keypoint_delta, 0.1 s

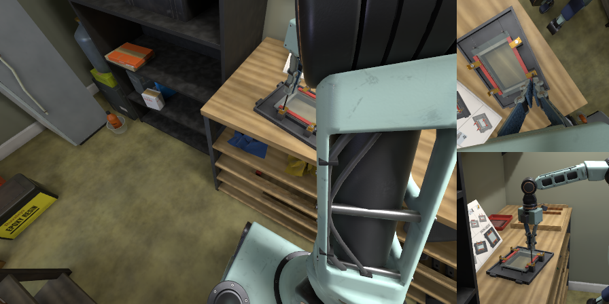R 187 371 460, 0 100 0, -80 0 -60, 4. Base. Head 30 58. Camera 1393, 0 85 53, 100 0 0

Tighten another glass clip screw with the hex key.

R500501501500500489500500511 B500500500
